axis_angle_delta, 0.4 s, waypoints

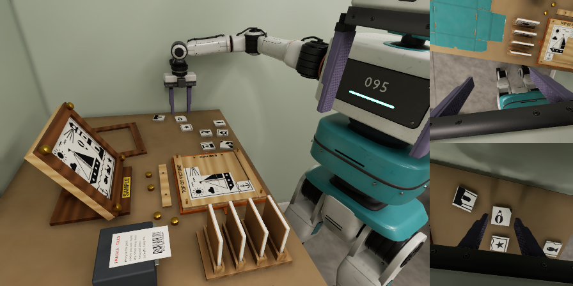R 288 -687 906, 0 0 -100, -97 23 0, 59. L 358 105 1237, 0 0 -100, 0 -100 0, 128. Base. Camera 708 259 1391, -46 -71 -53, -85 52 5

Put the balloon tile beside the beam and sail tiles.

right position: 0.0 0.0 -3.0; rotation: -0.54 -0.03 0.84 0.2
left position: 0.0 0.0 0.0
base: 0.0 0.0 0.0
